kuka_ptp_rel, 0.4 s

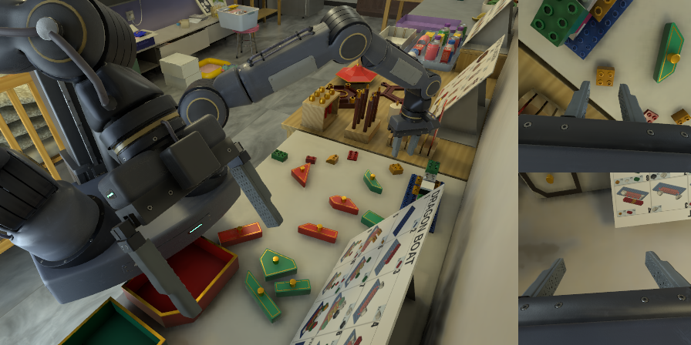R joints -13 13 27 100 -49 51 45, 494 -52 437, 63 12 -77, -19 98 0, 110. L joints 50 51 -28 55 15 59 75, 321 715 83, 0 0 -100, -57 -82 0, 39. Torso joints 545. Base. Camera 662 -159 692, -59 51 -63, 67 74 -3

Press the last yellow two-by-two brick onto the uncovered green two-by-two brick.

L: PTP_REL {A1 1.80, A2 4.14, A3 0.84, A4 -1.57, A5 0.93, A6 -2.57, A7 -0.67}
L: GRIP(35.7)
